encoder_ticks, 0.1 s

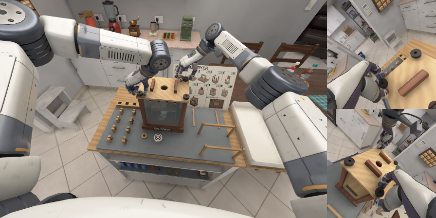R joints 88 8 -75 32 113 -88 -78, 675 -51 310, 0 0 -100, -20 98 0, 34, tips 15 22 124, 24 71 125, 7 71 125, -10 40 66, -22 39 59. L joints 112 22 -116 97 91 -104 149, 539 165 310, 0 0 -100, -14 -99 0, 34, tips 15 -23 125, 24 -71 125, 6 -71 126, -9 -40 66, -21 -39 59. Torso joints 866. Base. Head 6 50. Camera 126 8 694, 64 7 -76, 11 -99 0
3044,2144,1195,2414,3329,1049,1163,34,15,22,124,24,71,125,7,71,125,-10,40,66,-22,39,59,3325,2301,728,3149,3078,870,3748,34,15,-23,125,24,-71,125,6,-71,126,-9,-40,66,-21,-39,59,866,0,0,2048,2118,2613

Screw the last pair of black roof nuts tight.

3045,2145,1194,2416,3328,1051,1166,31,15,25,124,24,67,125,7,67,125,-10,41,65,-21,40,59,3324,2301,728,3149,3078,870,3746,31,15,-26,125,24,-69,125,6,-68,126,-9,-40,65,-21,-39,59,866,0,0,2048,2118,2613
